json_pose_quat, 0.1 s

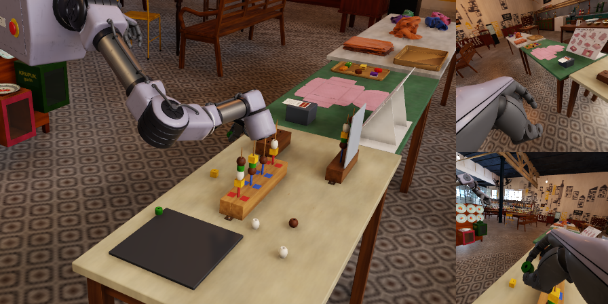R 428 -335 230, -1 62 -79, 81 46 35, 8, tips 14 30 124, 22 61 125, 5 45 62, -12 43 56, -28 40 51. L 549 400 333, 4 -37 -93, -97 -23 6, 18, tips 15 -24 124, 22 -69 126, 5 -44 74, -11 -40 66, -27 -38 59. Base. Camera -579 -1373 857, 62 65 -43, 74 -67 6
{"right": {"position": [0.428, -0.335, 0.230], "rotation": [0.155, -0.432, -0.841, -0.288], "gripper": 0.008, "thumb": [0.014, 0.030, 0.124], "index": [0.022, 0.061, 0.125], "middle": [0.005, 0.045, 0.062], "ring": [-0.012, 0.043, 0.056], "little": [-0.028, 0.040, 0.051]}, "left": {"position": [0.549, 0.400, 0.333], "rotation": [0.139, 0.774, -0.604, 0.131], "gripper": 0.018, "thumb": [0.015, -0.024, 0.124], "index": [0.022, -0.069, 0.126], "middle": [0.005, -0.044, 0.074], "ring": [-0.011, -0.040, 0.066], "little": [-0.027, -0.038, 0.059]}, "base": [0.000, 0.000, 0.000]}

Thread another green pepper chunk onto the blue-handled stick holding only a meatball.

{"right": {"position": [0.455, -0.343, 0.239], "rotation": [0.200, -0.490, -0.796, -0.293], "gripper": 0.000, "thumb": [0.016, 0.038, 0.122], "index": [0.021, 0.053, 0.122]}, "left": {"thumb": [0.015, -0.023, 0.124]}}
